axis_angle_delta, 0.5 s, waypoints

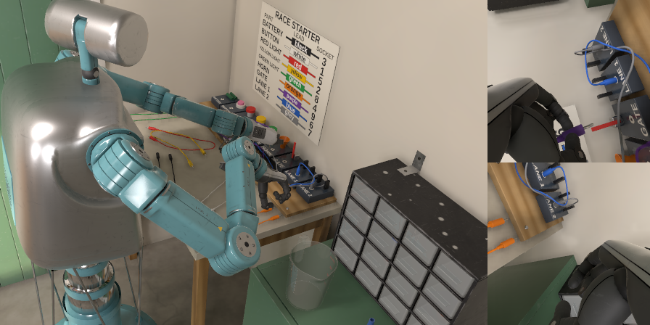R 502 -199 134, 7 -42 -91, 99 16 0, 12, tips 18 28 107, 17 66 108, 6 44 75. L 644 75 167, 67 51 -54, -65 76 -8, 1, tips 18 -35 106, 19 -56 108, 6 -45 63. Base. Camera -137 -1006 994, 44 69 -58, 87 -48 9

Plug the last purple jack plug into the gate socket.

right position: 0.0 0.0 0.0; gripper: 1.2; thumb: 0.0 -0.1 0.0; index: 0.0 0.0 0.0
left position: 8.8 1.4 -5.0; rotation: 0.23 -0.39 -0.89 10.7; gripper: 0.0; thumb: 0.1 -0.9 -0.5; index: 0.2 0.9 -0.5; middle: 0.0 0.0 0.0
